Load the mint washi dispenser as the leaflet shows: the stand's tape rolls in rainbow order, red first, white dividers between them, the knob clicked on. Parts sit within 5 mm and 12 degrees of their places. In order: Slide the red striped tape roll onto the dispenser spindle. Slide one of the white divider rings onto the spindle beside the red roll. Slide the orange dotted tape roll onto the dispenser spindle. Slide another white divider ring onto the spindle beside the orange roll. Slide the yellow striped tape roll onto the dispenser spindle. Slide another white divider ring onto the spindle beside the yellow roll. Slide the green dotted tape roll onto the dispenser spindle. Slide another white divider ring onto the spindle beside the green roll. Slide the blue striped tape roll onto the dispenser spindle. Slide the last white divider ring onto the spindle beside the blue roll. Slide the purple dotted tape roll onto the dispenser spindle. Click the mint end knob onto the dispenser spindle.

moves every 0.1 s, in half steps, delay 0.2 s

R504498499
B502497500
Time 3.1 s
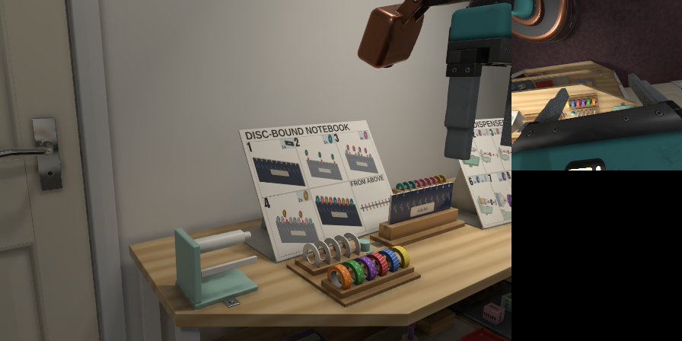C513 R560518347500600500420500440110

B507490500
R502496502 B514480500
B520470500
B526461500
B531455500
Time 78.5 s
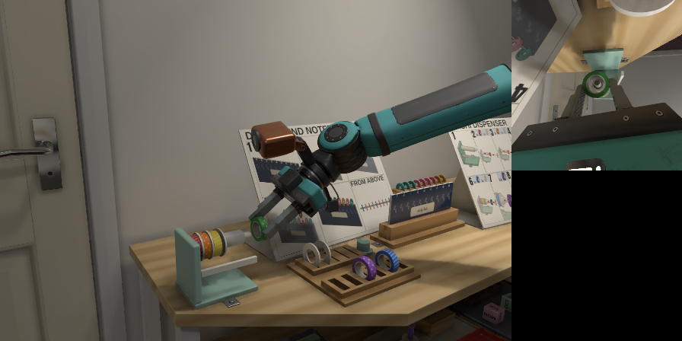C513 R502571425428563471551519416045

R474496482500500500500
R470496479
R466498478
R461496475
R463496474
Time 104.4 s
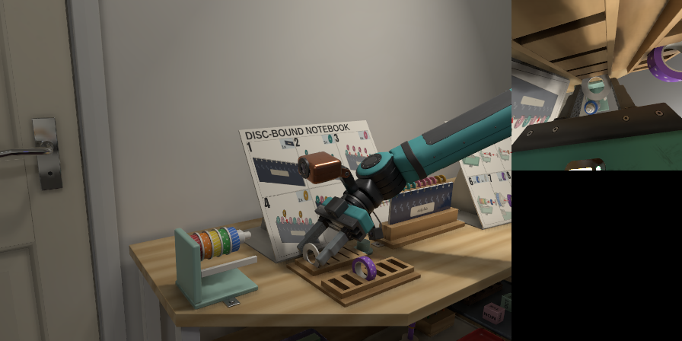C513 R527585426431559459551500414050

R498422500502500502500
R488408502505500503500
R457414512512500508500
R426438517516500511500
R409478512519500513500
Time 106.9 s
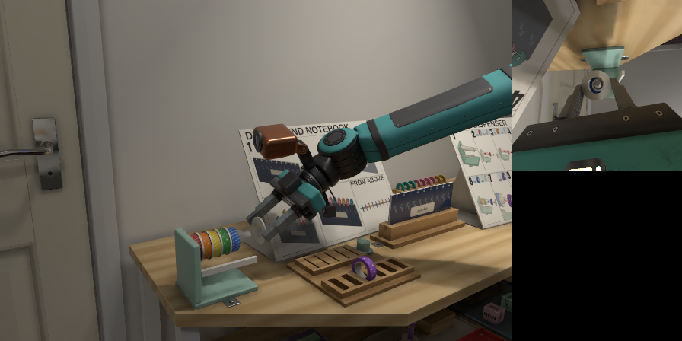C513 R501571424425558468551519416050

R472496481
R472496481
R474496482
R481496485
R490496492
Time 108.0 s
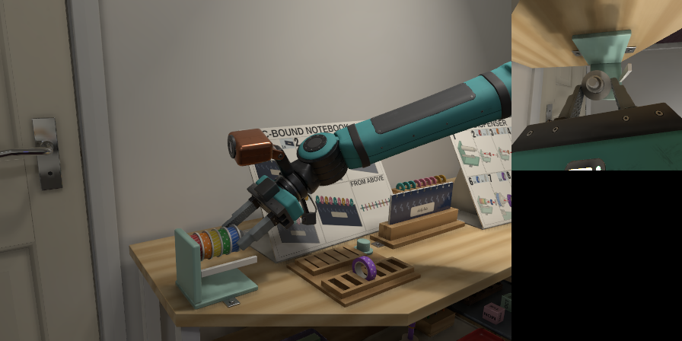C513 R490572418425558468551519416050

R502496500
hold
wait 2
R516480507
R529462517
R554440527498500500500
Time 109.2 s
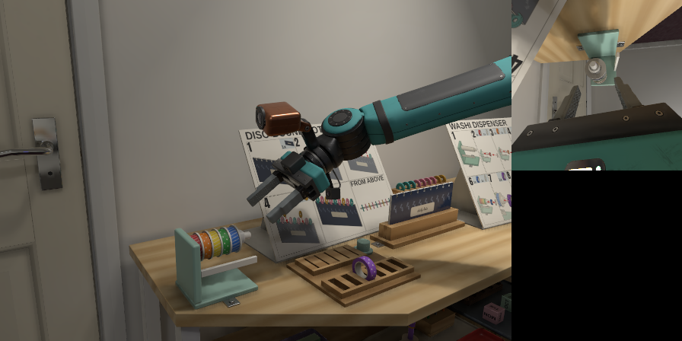C513 R505560423426558466551516415062

R620524476486498492497
R617532475486500492500
R611536476489500494500
R604536477491500496500
R584532483493500495500
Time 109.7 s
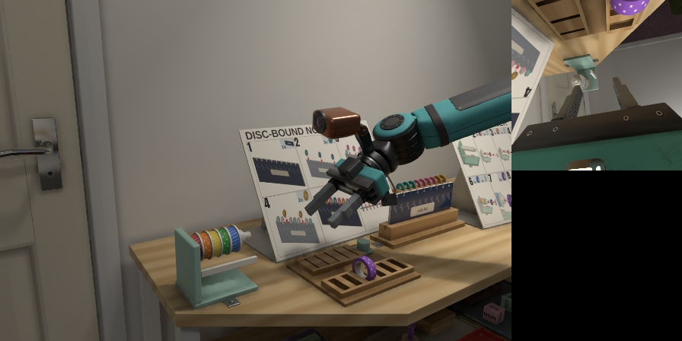C513 R533563418428557460551505414056

R565526486
R545516490
R531510492
R520504496
R512502498
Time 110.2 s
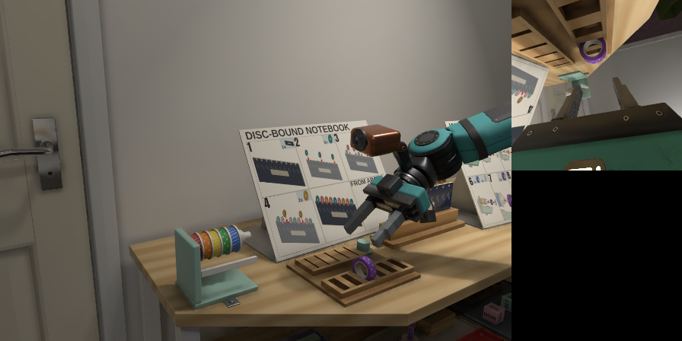C513 R549570415429557458551500414056

R508500499
hold
hold
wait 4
R502512500
R502528500500498500500
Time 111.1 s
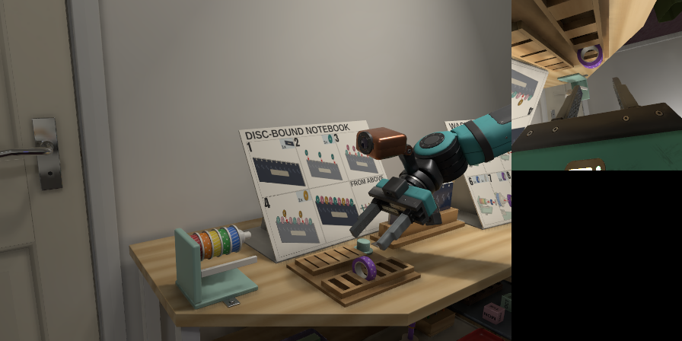C513 R551571414430557458551500414056

R500544500
R500550500
R502546500
R502536500
R502526500
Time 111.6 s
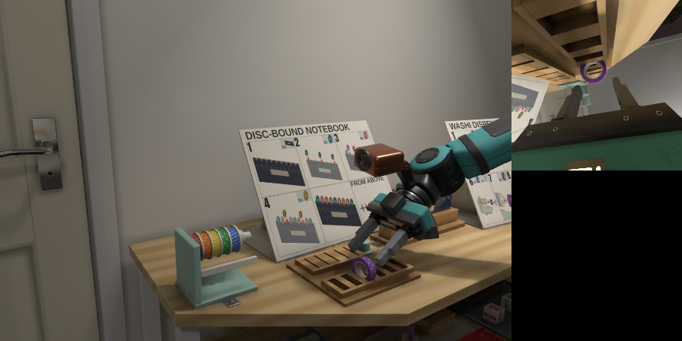C513 R551580414430557457552500415056

R502520500
hold
R504502499
hold
R502498500500500500497
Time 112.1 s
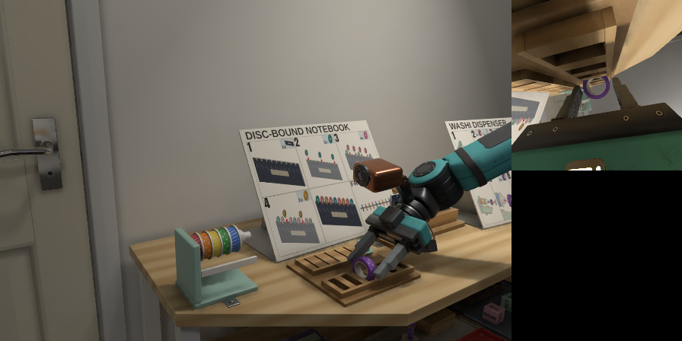C513 R551586414430557457552500415056

hold
R502496500500500500497
hold
R502496500500500500497
hold
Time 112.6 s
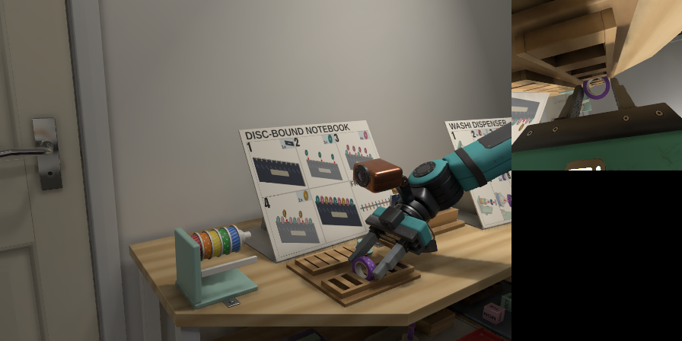C513 R551586414430557457552500415051

R502498500500500500497
hold
R504496499500500500497
hold
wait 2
R502476500
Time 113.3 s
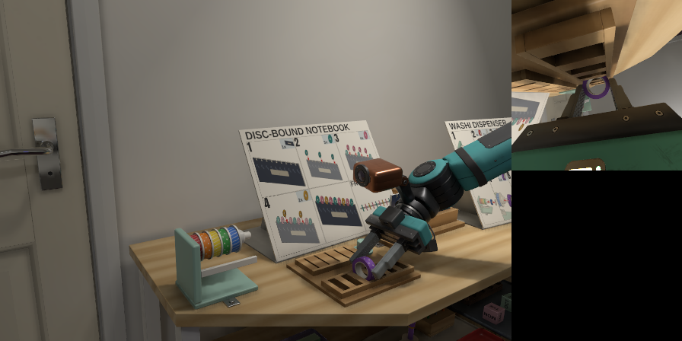C513 R551586414430558457552500415045

R500452500
R492422499
R480408500502500502500
R449412497507500505500
R418426497509500506500
R395450505510500508500
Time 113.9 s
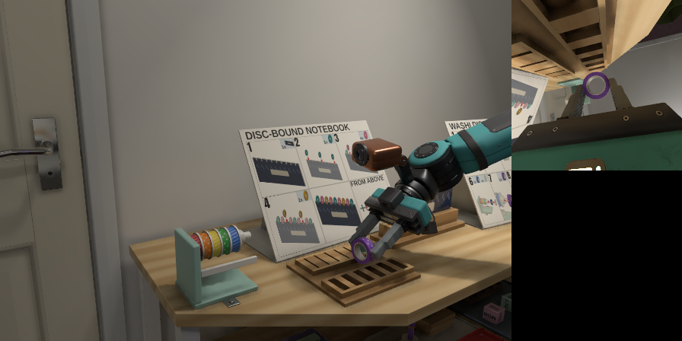C513 R549574414430558458552500415045

R390468520512500508500
R399488547512502508500
R408504565512502510500
R417518568510502508500
R421526555509500506500
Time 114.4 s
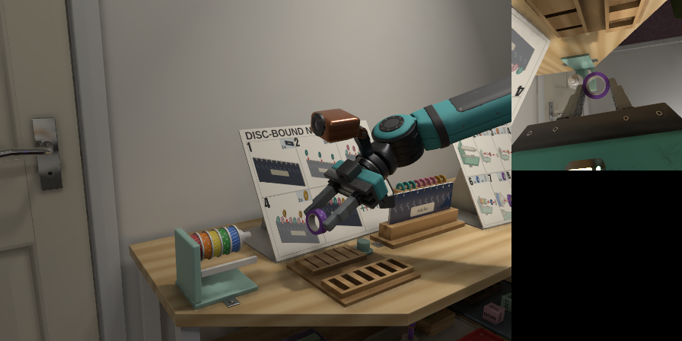C513 R529563416428558462552509415045

R432524527507500505500
R444520504505500505500
R464510490
R477504488
R488502490
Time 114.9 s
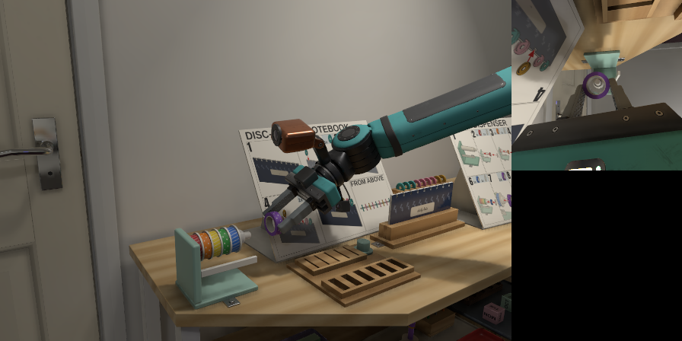C513 R508569428425557467551518416045

R493500495
R497498496
hold
hold
hold
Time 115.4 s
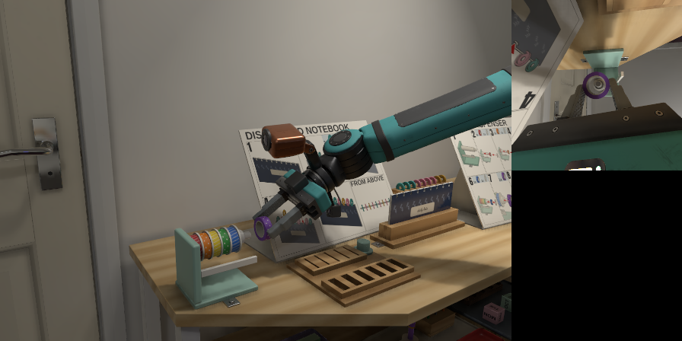C513 R504571426424556467551519416045

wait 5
R486502492
R473508485
R466510480
R470504479
R472498481500500500500
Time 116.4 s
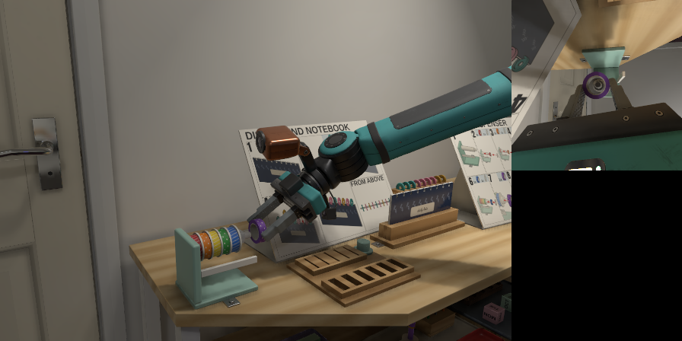C513 R501572425424556467551519416045

R472494481
R475496484
R481498487
R490496492
hold
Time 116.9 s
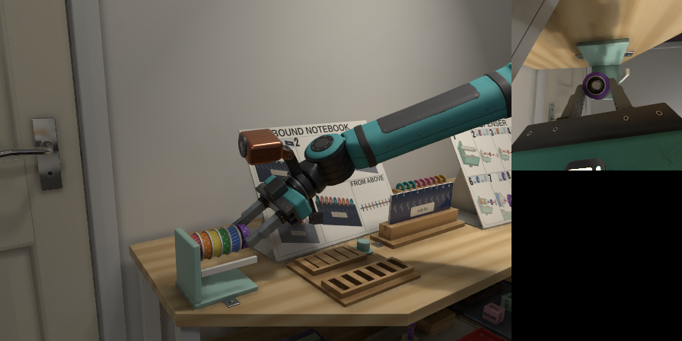C513 R493572420425557467551519416045

hold
hold
R502496500500500500511
hold
hold
hold
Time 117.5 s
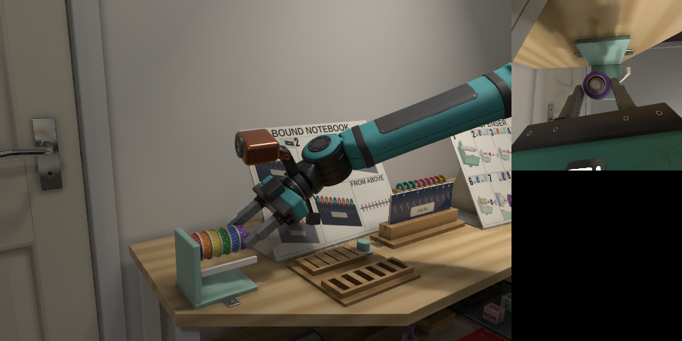C513 R492572420424557467551519416051

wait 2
R516480507
R529462517
R552440527503500493500
R565434535507500484500
R572440536511500474500
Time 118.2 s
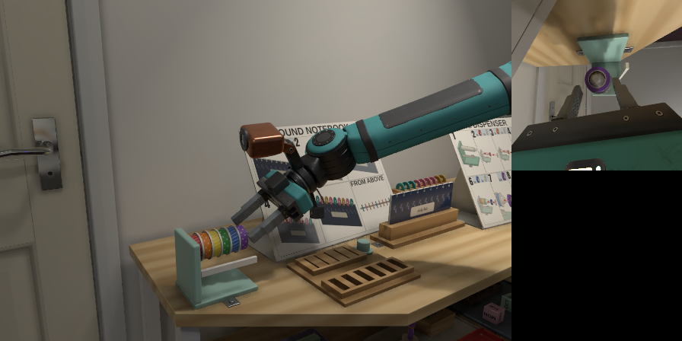C513 R496568422425557467551519416056

R573458534516498467497
R568478530518498464500
R568492528520498462497
R563498525520498462500
R561502522520498462497
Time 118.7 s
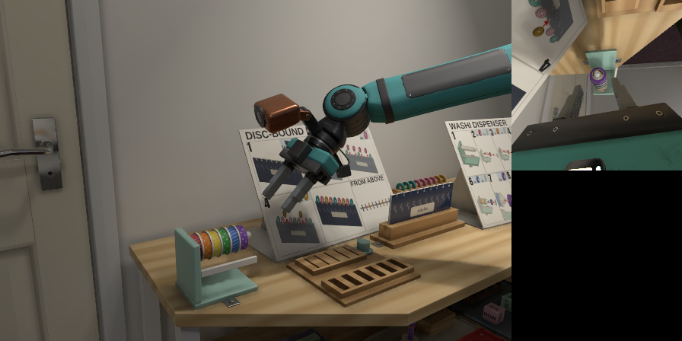C513 R512559429440576474556515418050

R558506520522498462500
R557508520522498462497
R556512518522496464500
R554514519522496464500
R554516519522496464500
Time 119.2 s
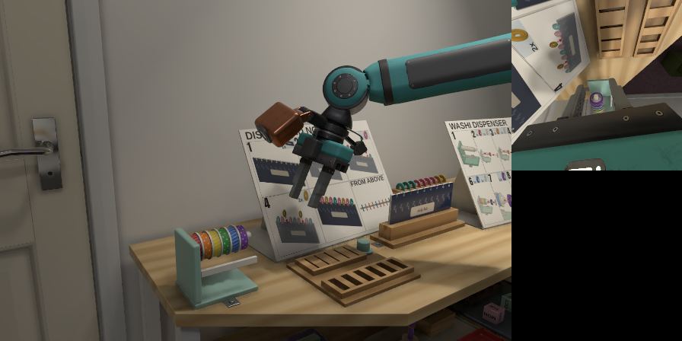C513 R526560435467594487561511421044

R554516519524494463500
R556520518524494463500
R556522518524494463500
R558524518524494463500
R560526520524494465500
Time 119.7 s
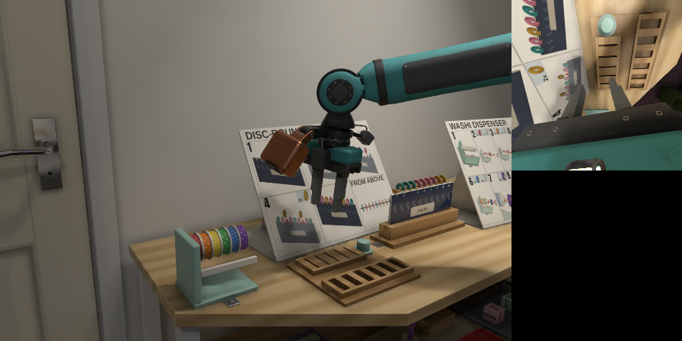C513 R538565439496600505566506425044

R563530521525492467500
R565532521523492469500
R560530520520494474500
R554526517515496479500
R541518513
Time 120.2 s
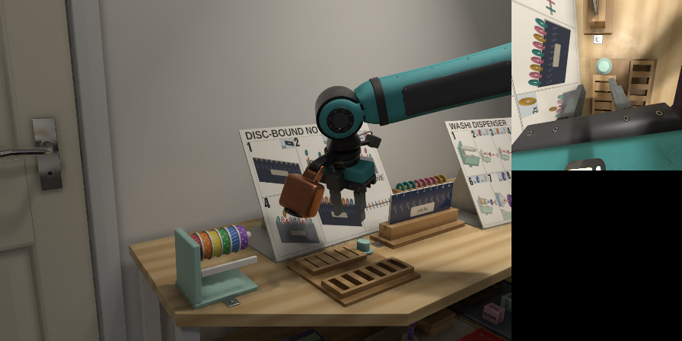C513 R552572445522595524571502430044

R530512509503498495500
R519508505
R513504502
R506502501
hold
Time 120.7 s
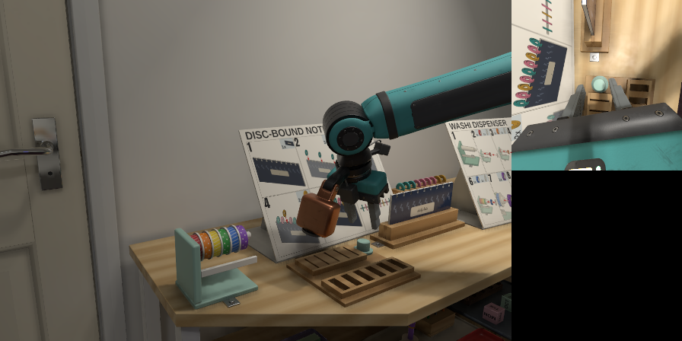C513 R560576447528591530573500431044

R504498501
hold
hold
hold
hold
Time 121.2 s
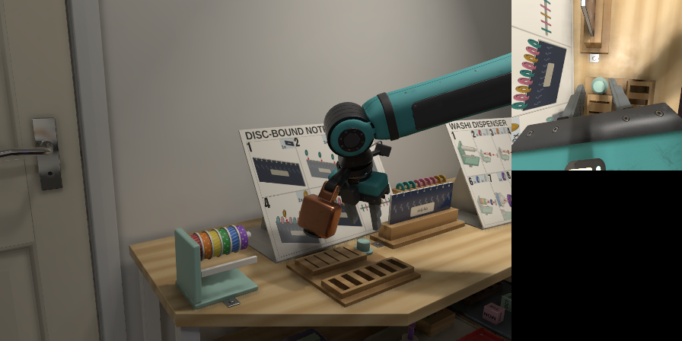C513 R561576447528591529573500431044

R504516499
R506536501500502500500
R504550501
R502548502
R502538500
R504526499
R504512499
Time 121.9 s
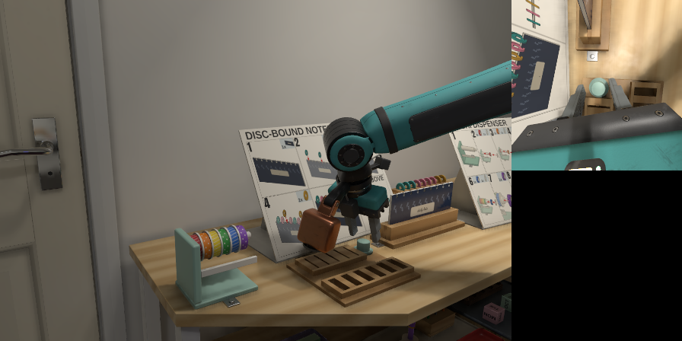C513 R561585448528591529572500431044

hold
R502498500
R502496500500500500497
hold
R502496500500500500497
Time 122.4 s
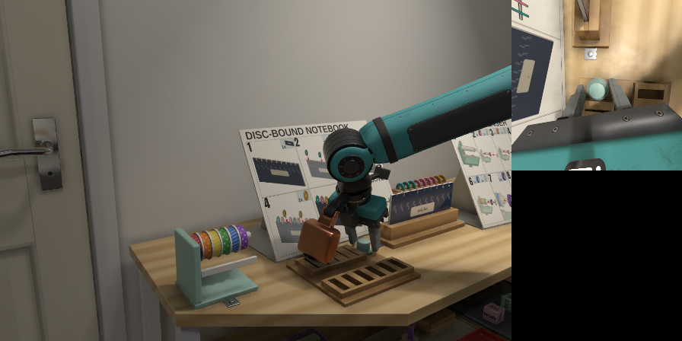C513 R561589448528591529572500431044

hold
R502498500500500500497
hold
R502498500500500500497
hold
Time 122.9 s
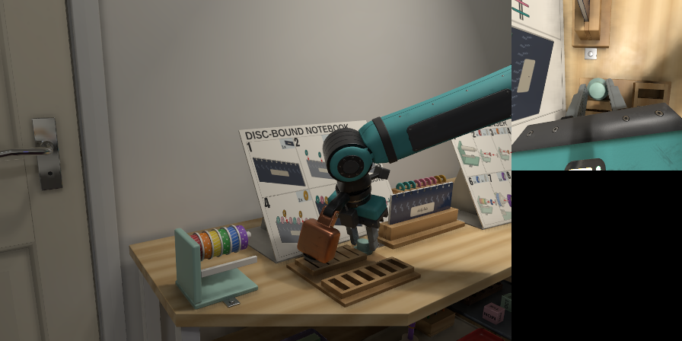C513 R561589448528591529572500430035

R502496500500500500497
hold
R504496499500500500497
hold
R502498500500500500497
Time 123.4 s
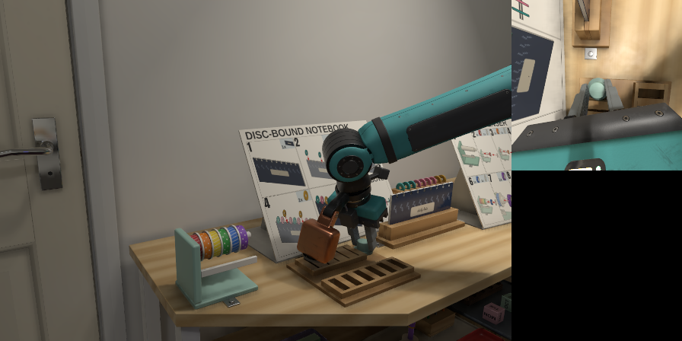C513 R561589448529591529572500430029

hold
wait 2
R502476500
R502454500498500502500
R497426496495500507500
R489414494492502514500
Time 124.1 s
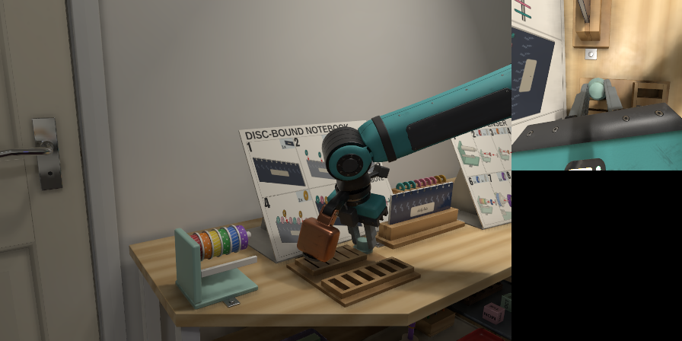C513 R561587448529591529572499431027

R474422490488504523500
R461440489483504531500
R455460486480504534500
R455470486478504536500
R455478486478504536500
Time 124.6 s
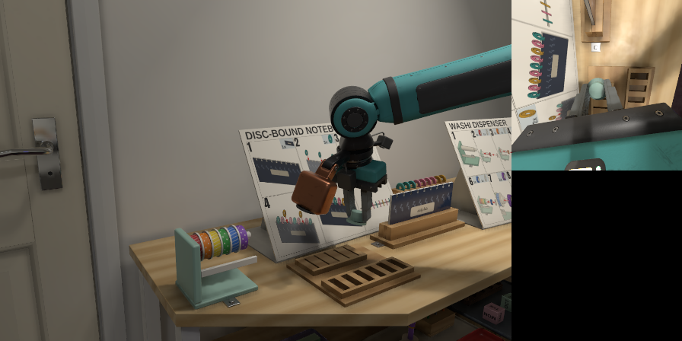C513 R555570446514597520570505429027

R457480485480504538500
R457484485480502538500
R459488485480502538500
R459492487480502538500
R459492487482500538500
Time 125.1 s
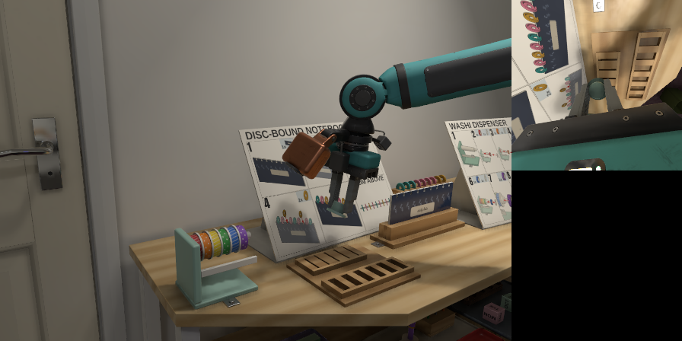C513 R544566442485599503565513425027

R461496487482500538500
R461498487482498538500
R461502487482498538500
R459504485482498538500
R459506485484498537500
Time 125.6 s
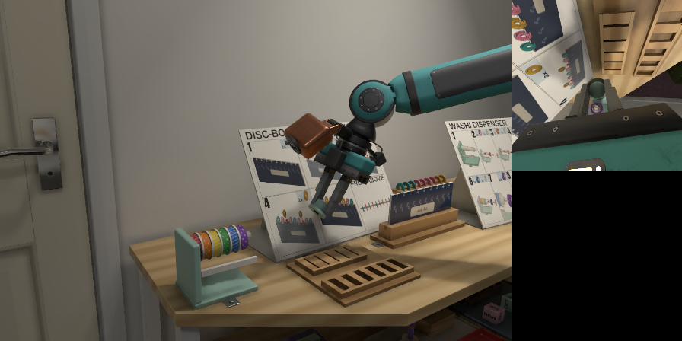C513 R535565440458590490561520423027

R459508487485496539500
R459510487485496539500
R457512485485496539500
R456512482486496537500
R454514480486494537500
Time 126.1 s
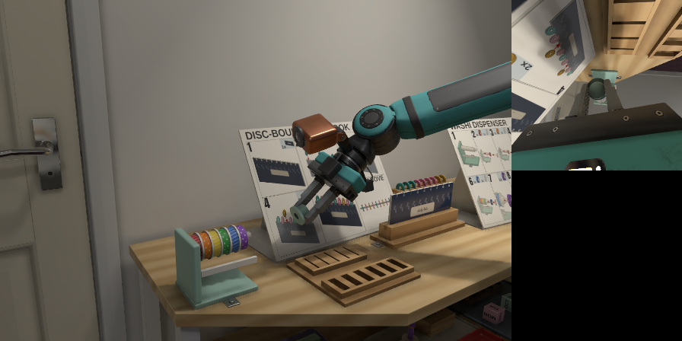C513 R523568436431569477555529421027

R451512478488494537500
R451514478490494534500
R455512478493496528500
R462508478494496521500
R472506483
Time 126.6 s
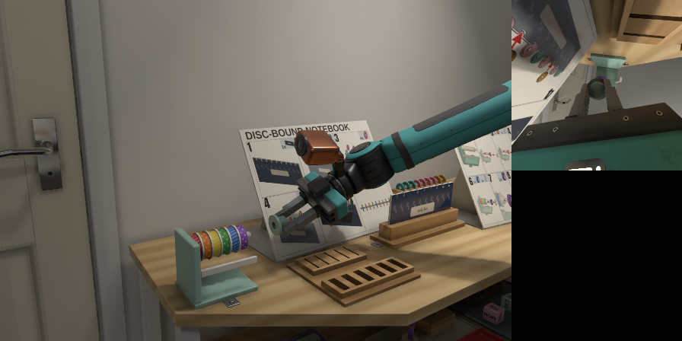C513 R512572431416544468549536421027

R481504487
R488500492
R493498493
R497498496
R500498498
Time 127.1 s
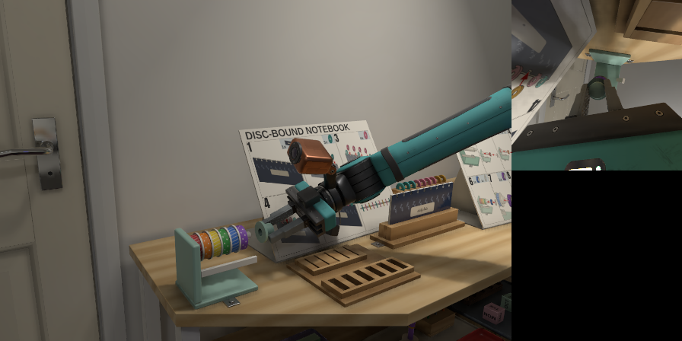C513 R505574428414538466548538421027

hold
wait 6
R490496492500500500495
R481494485500498500500
R474496482
R479496484
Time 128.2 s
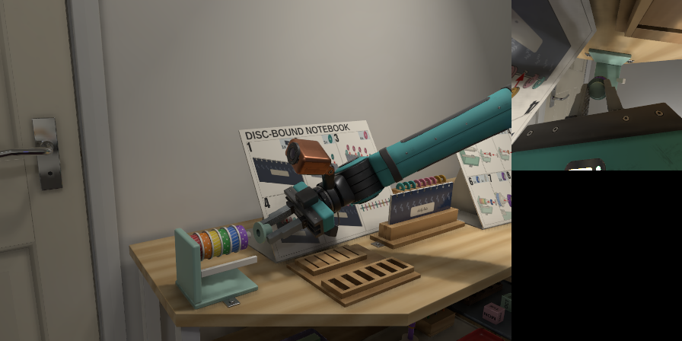C513 R504574428414538466548538421027

R481496485
R483496487
R486496488
R486496490
R486496490
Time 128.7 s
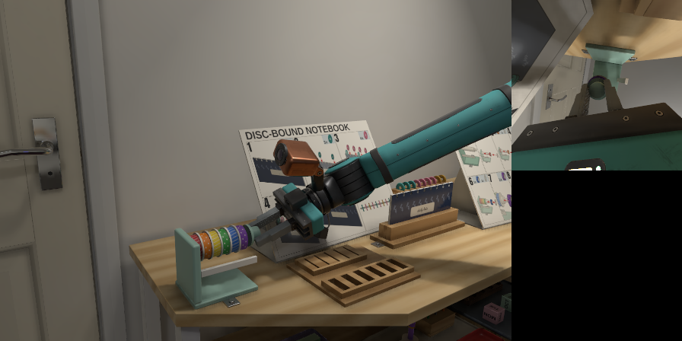C513 R499574424414538466548538421027

R484496489
R479496485
R475496484
R477496486498500502500
R482496489
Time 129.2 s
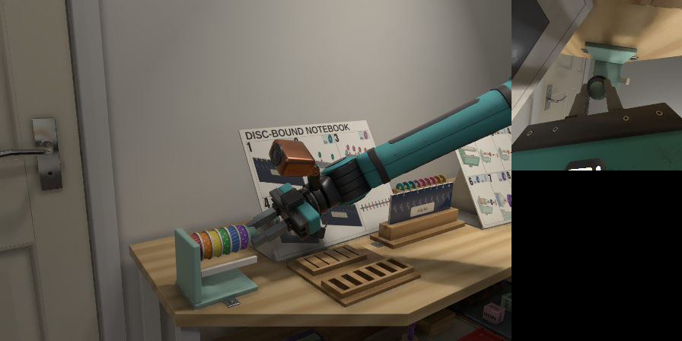C513 R497574423414539466549537421027

R491496496
R500496500
R502496500
hold
hold
R502496498500500502509
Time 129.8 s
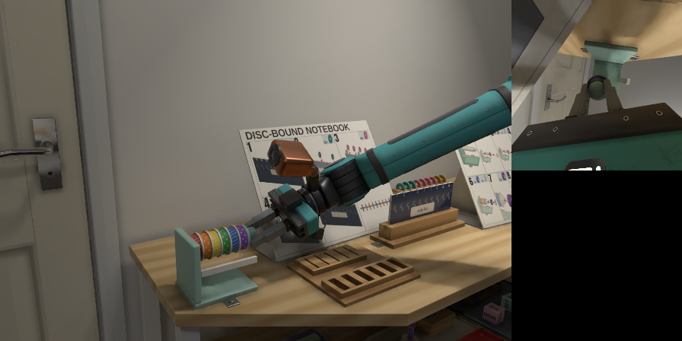C513 R497574423414538466548537421027

R504496499
R506496501
R511496504500500500509
R513496506
R515496505500500500509
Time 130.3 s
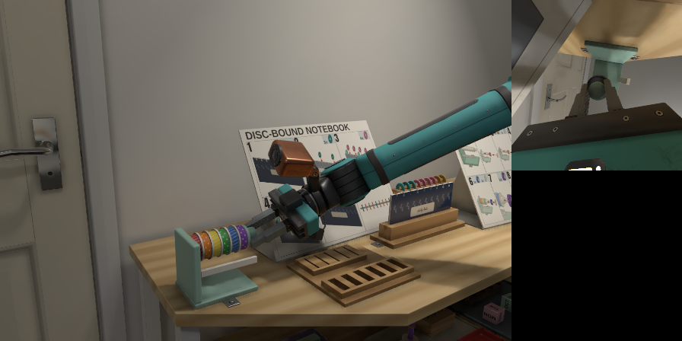C513 R497574423414538466548538421027

R513496506500500500509
R511496504500500500509
hold
hold
hold
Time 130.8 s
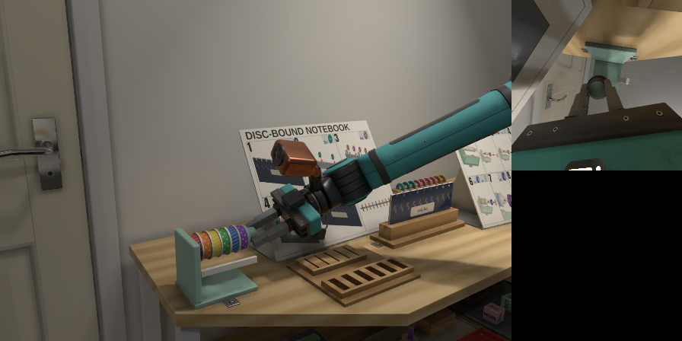C513 R498574423414538466548537421028

hold
R504496501500500500517
hold
hold
hold
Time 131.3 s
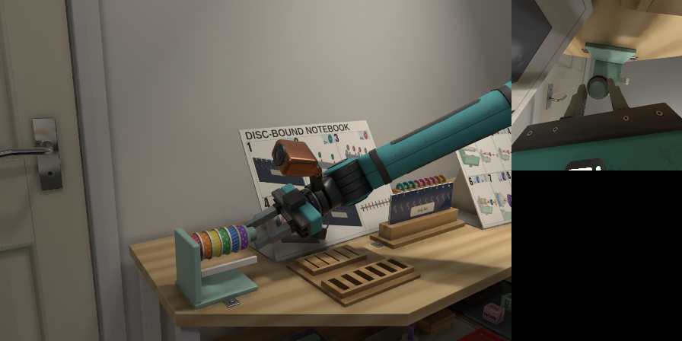C513 R498574424414538466548537421045

R506496501
R522488510
R541478523502500498500
R559454534504504491500
R566436539509508484540
R563424535513510481540
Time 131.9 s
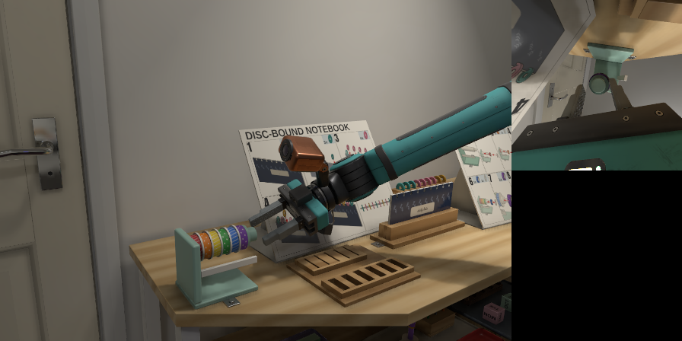C513 R503572427414539466548537421044

R555428533513508481540
R539442525510506486531
R528460519504504491500
R516476509
hold
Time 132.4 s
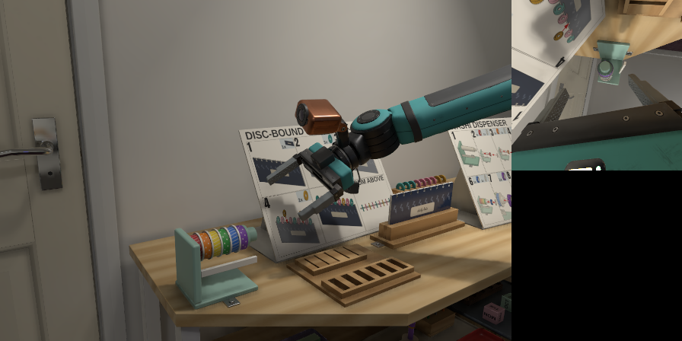C513 R515557434419552475548537421110

hold
hold
hold
hold
hold
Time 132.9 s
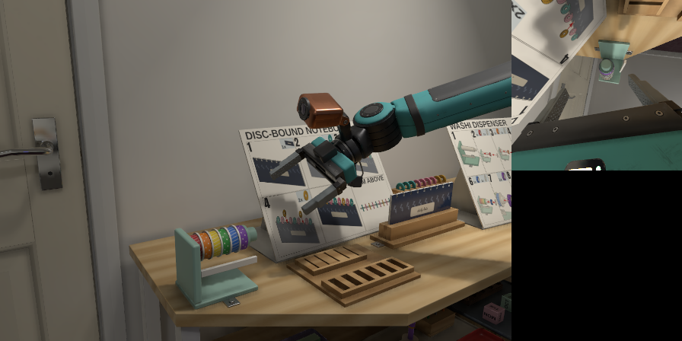C513 R516555435419553475548537421110

hold
hold
hold
hold
